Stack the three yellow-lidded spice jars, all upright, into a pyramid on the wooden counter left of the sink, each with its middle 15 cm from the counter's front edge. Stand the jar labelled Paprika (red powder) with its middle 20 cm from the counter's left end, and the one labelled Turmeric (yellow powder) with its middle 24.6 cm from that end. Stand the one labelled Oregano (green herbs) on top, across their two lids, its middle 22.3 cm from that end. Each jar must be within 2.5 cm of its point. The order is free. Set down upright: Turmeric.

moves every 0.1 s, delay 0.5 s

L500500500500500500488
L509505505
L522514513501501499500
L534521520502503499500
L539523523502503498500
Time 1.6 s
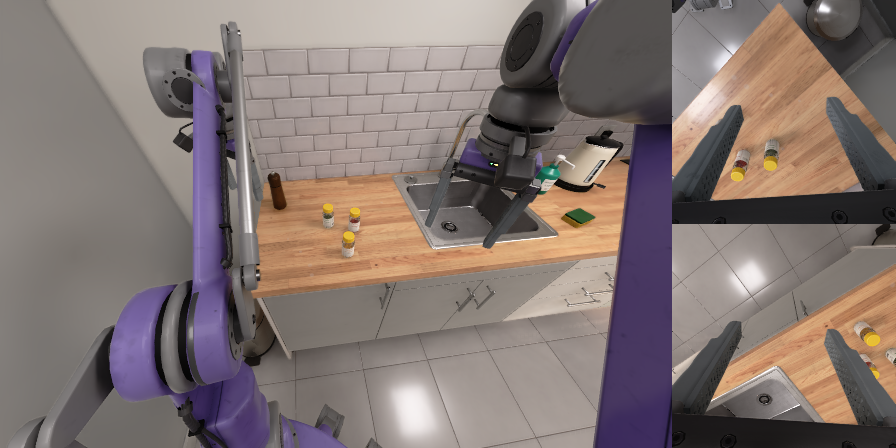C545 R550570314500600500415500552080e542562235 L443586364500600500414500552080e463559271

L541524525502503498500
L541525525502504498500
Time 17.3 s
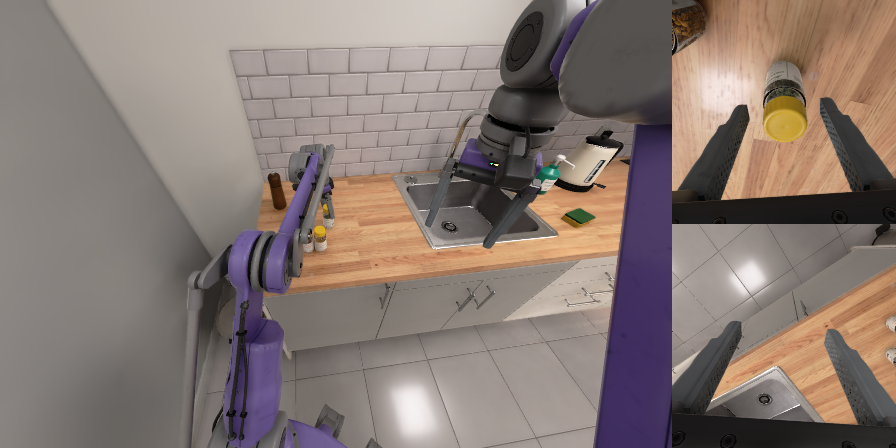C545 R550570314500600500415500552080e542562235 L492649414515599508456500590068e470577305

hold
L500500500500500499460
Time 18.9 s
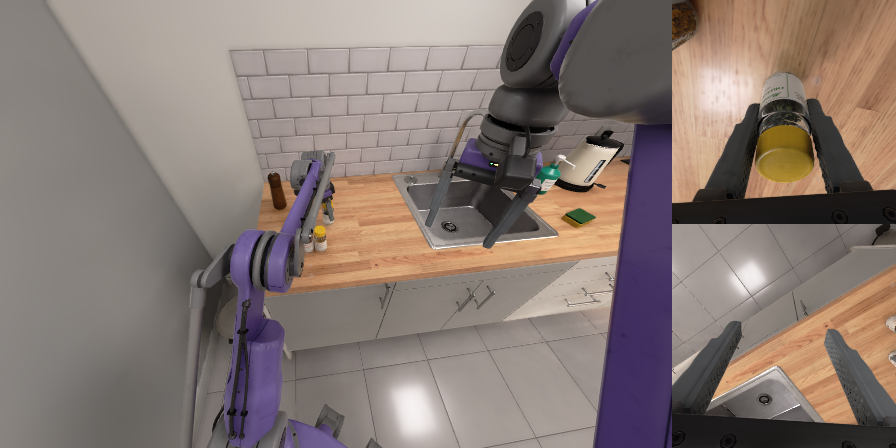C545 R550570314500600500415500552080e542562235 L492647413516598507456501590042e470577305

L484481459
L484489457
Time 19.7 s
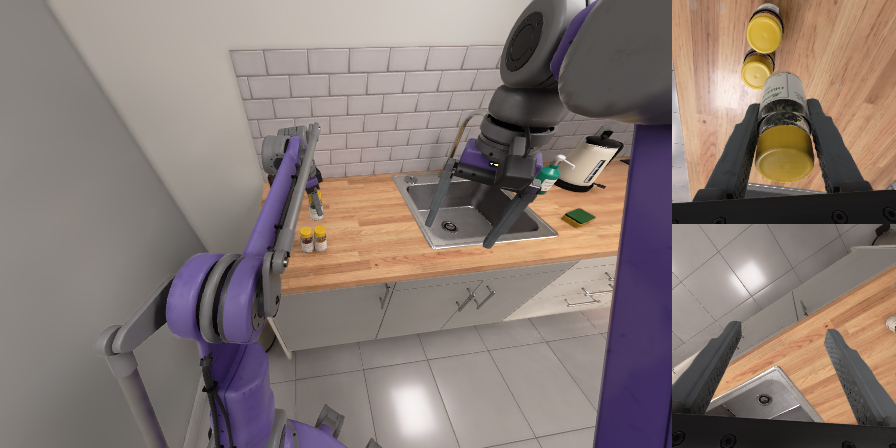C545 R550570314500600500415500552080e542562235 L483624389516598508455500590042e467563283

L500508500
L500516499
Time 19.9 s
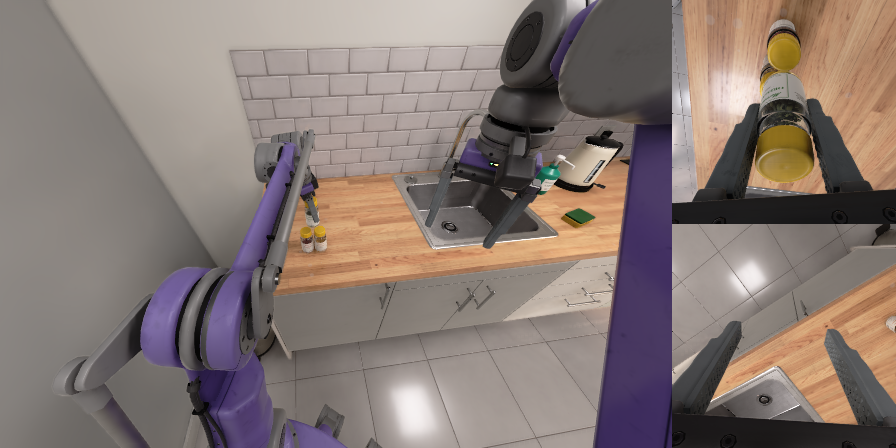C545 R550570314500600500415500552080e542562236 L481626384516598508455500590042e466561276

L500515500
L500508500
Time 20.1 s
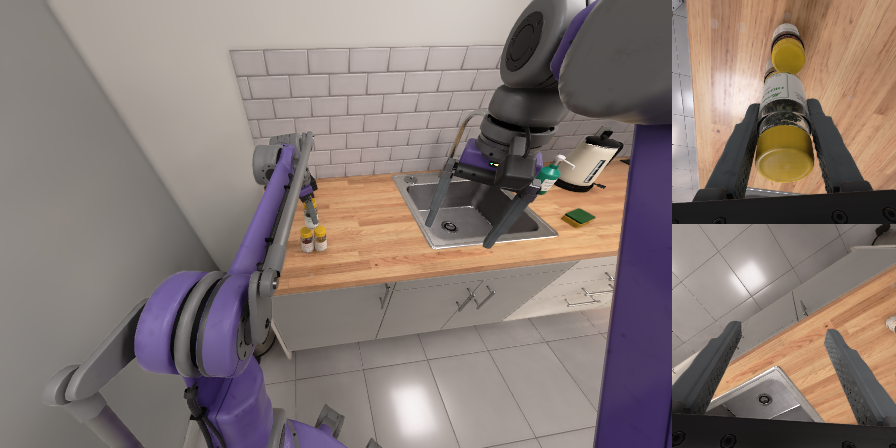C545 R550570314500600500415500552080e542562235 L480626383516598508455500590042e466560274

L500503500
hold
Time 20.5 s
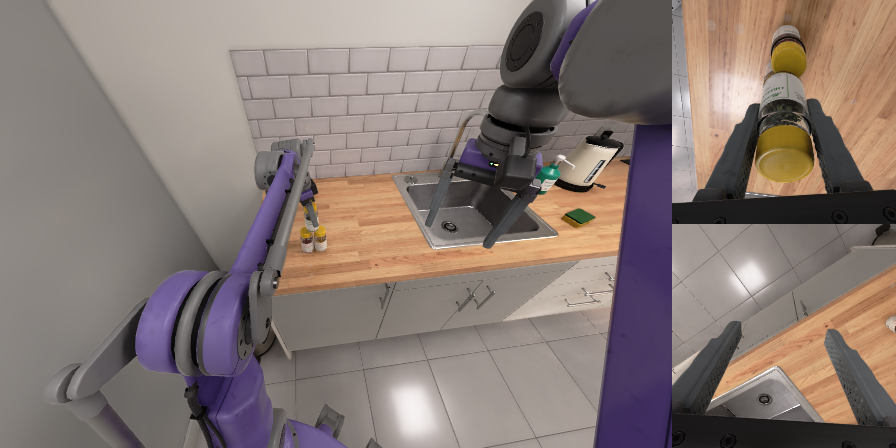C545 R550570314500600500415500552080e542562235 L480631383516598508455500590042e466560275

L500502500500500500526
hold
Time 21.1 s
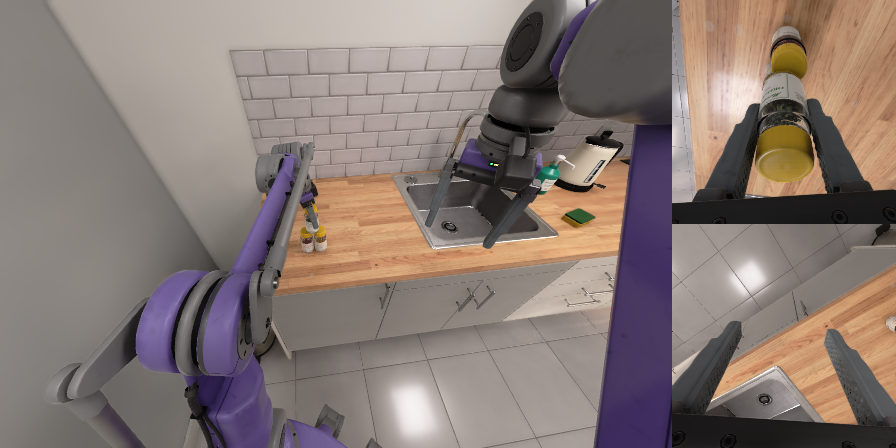C545 R550570314500600500415500552080e542562235 L480631383516598508455500590042e466560275

L500493500
L500481500
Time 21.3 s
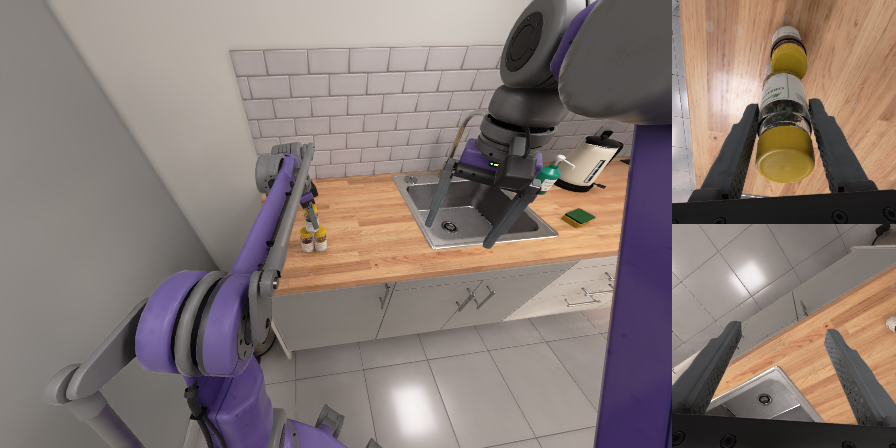C545 R550570314500600500415500552080e542562235 L480631383516598508455500590054e466560275

L500468500
L500459500
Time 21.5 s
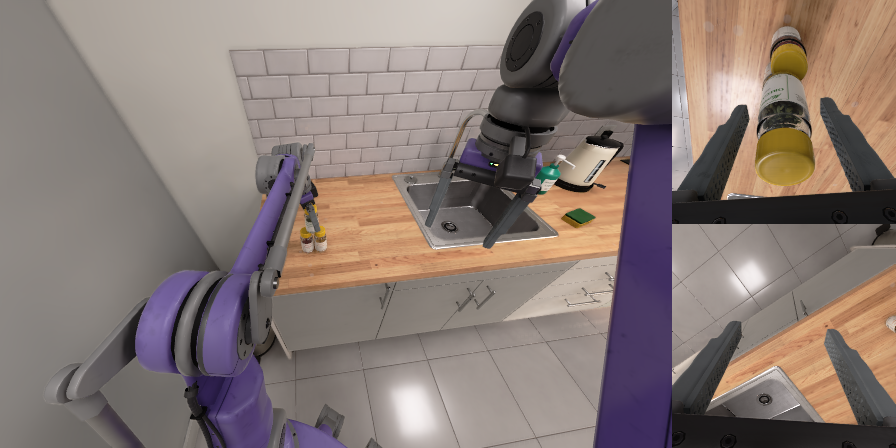C545 R550570314500600500415500552080e542562235 L480632383516598508455500590068e466560275

L500455496
L498455489
L496463477
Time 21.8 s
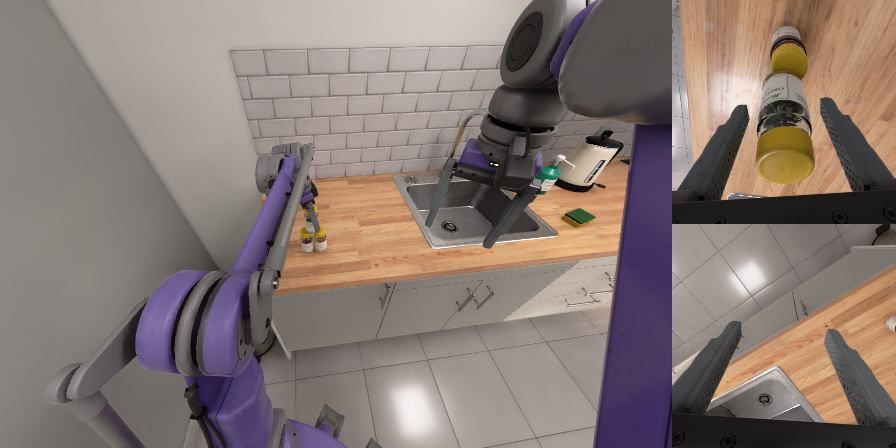C545 R550570314500600500415500552080e542562235 L480631383516598508455500590068e466560275

L494475464
L493484458
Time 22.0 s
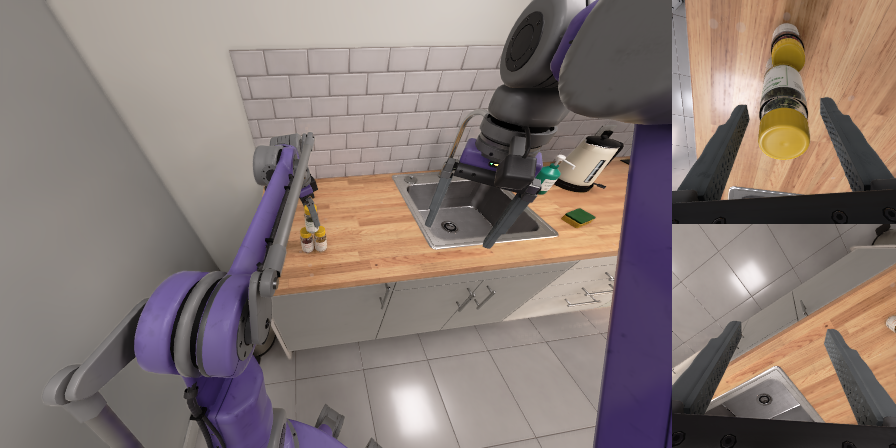C545 R550570314500600500415500552080e542562235 L480624383516598508455500590068e466560274

L494488461
L496493473
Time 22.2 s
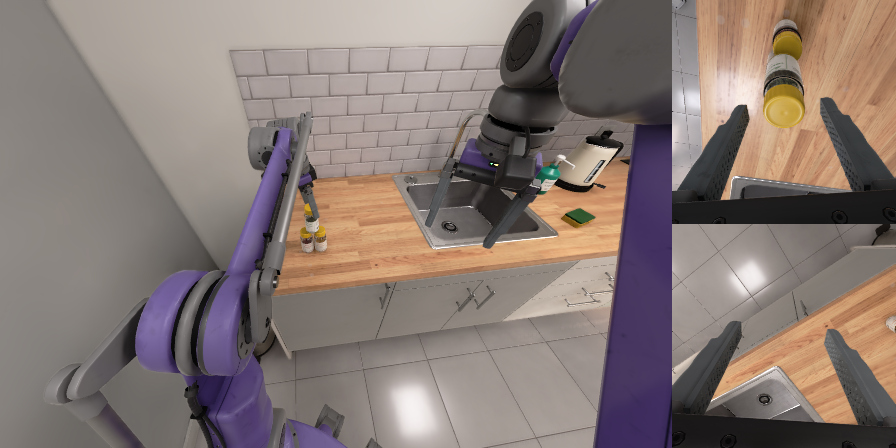C545 R550570314500600500415500552080e542562235 L480614383516598508455500590068e466560274

L498497488
hold
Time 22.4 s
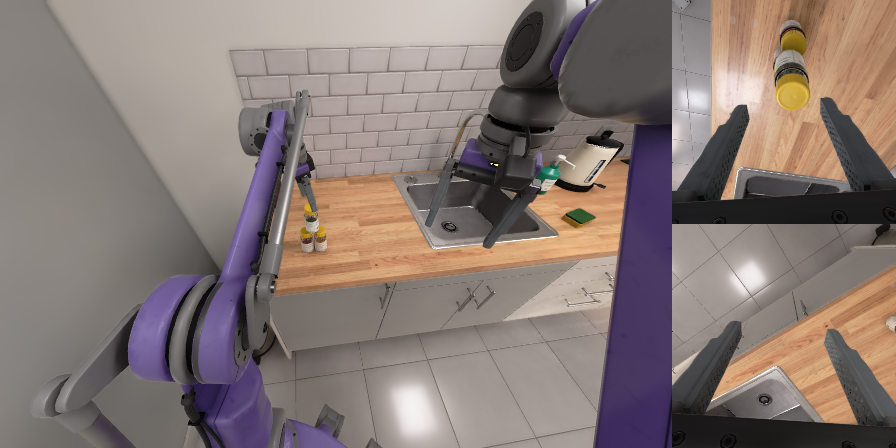C545 R550570314500600500415500552080e542562235 L480606378516598508455500590068e466559271

hold
hold
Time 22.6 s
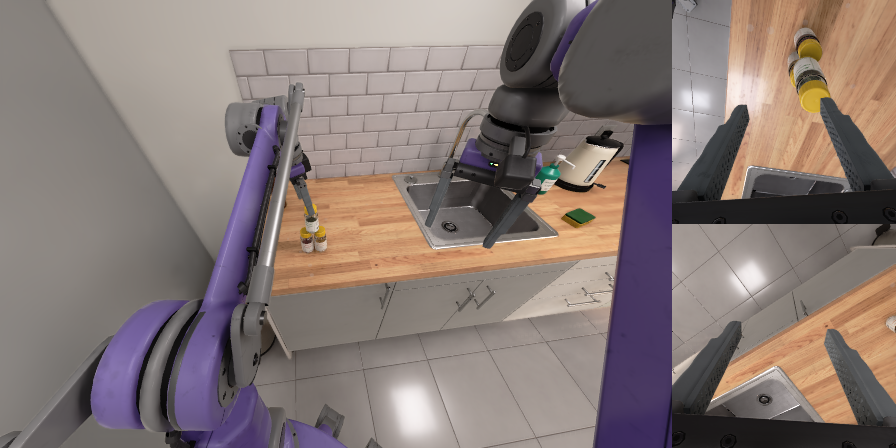C545 R550570314500600500415500552080e542562236 L478601367516598508455500590068e466557259

hold
hold
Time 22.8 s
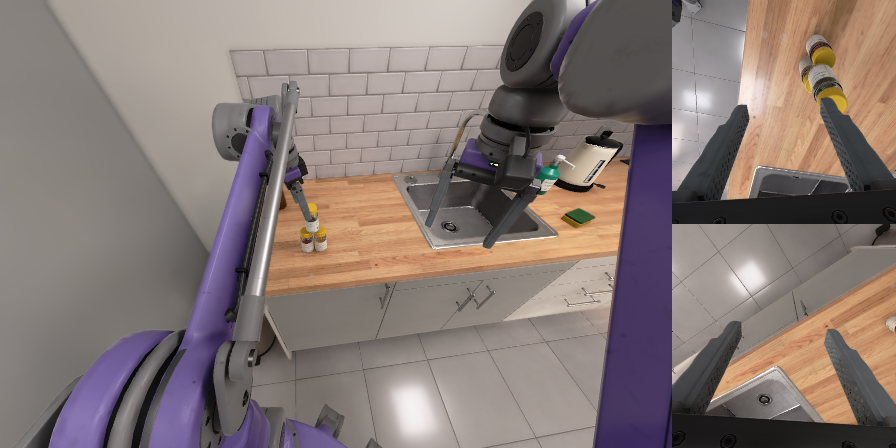C545 R550570314500600500415500552080e542562236 L477600362516598508455500589068e466557256

hold
hold
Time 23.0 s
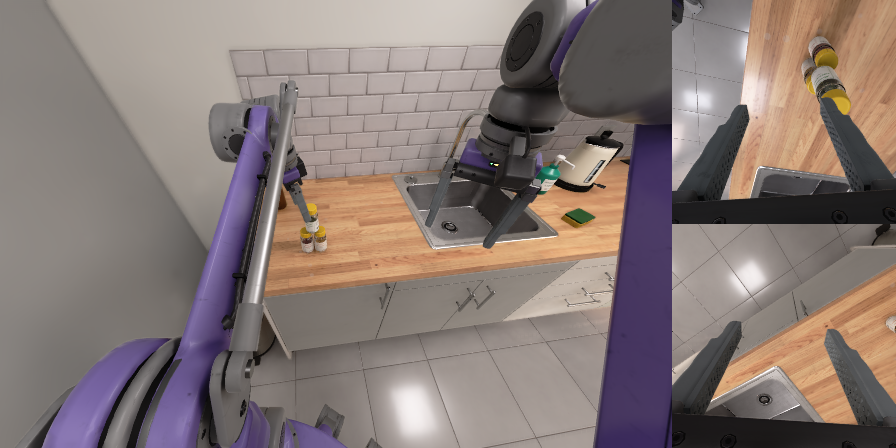C545 R550570314500600500415500552080e542562235 L477600362516598508455500590068e466557256

hold
hold
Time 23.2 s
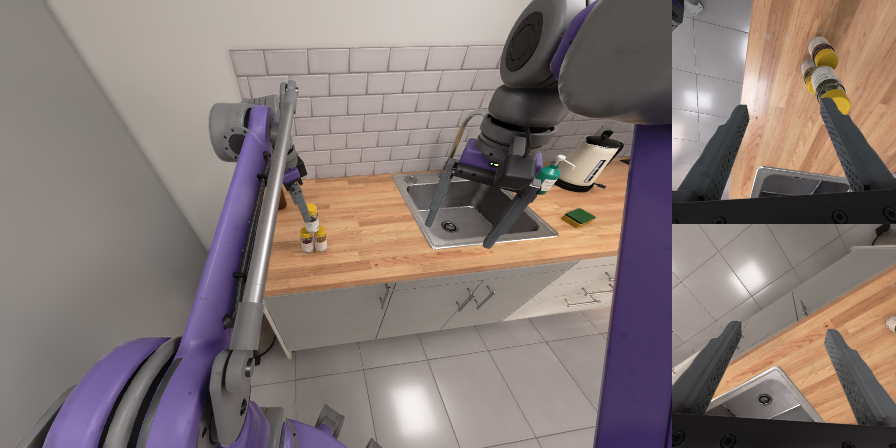C545 R550570314500600500415500552080e542562235 L477600362516598508455500590068e466557256

hold
hold
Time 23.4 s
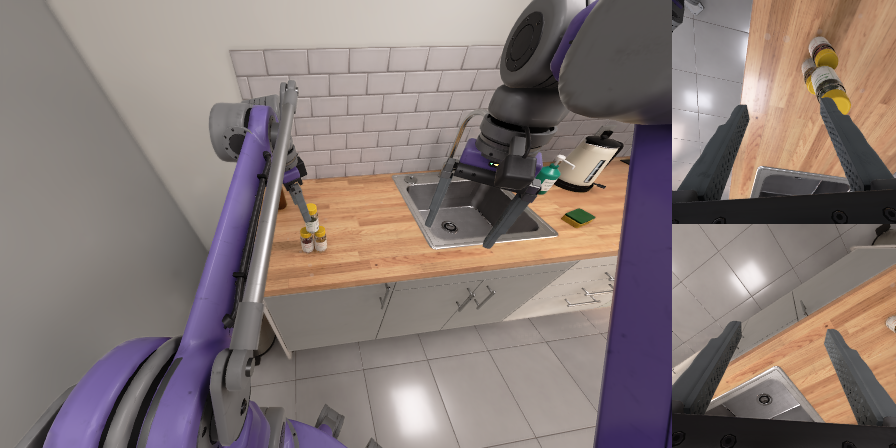C545 R550570314500600500415500552080e542562235 L477600362516598508455500590068e466557256

hold
hold
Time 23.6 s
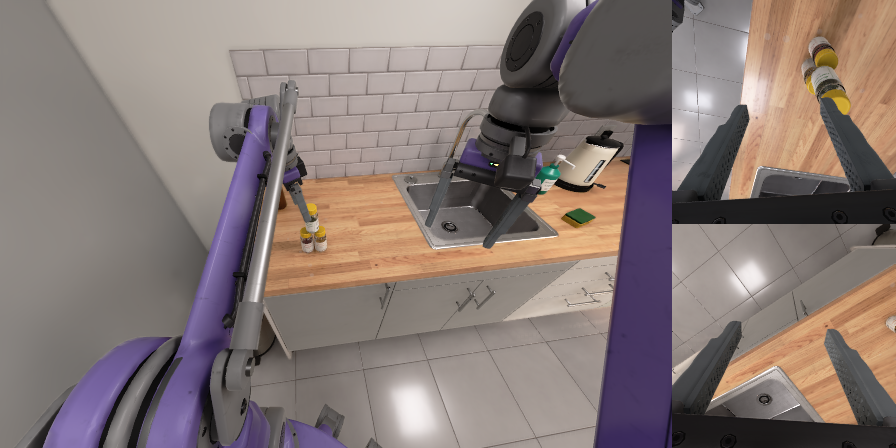C545 R550570314500600500415500552080e542562235 L477600362516598508455500590068e466557256

hold
hold
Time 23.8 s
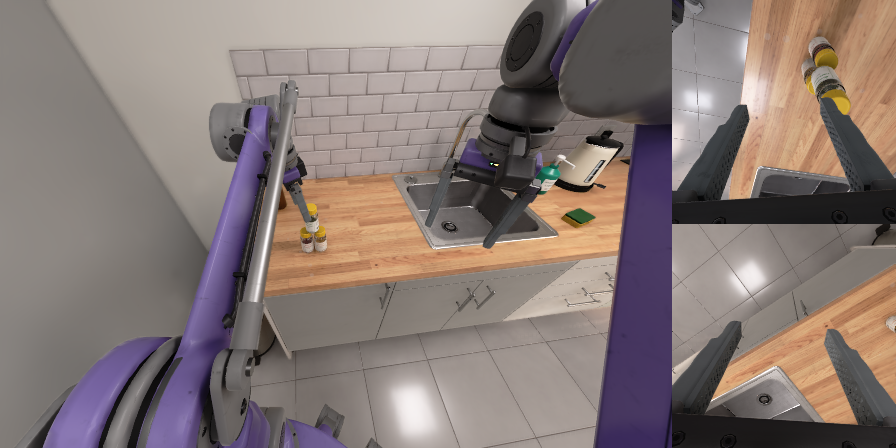C545 R550570314500600500415500552080e542562235 L477600362516598508455500590068e466557256

done
